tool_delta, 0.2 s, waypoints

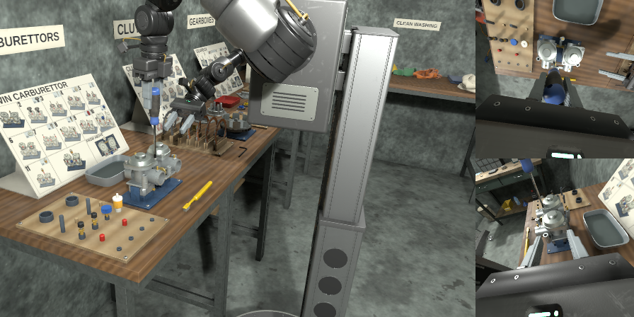R -173 420 1186, -33 42 -84, -93 0 37, 48. L -209 294 1022, -5 100 2, 43 0 90, 33. Base. Camera 1428, 3 40 92, 100 -6 0

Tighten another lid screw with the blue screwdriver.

R500500500500500499500 L501497494502499438467 B500500500
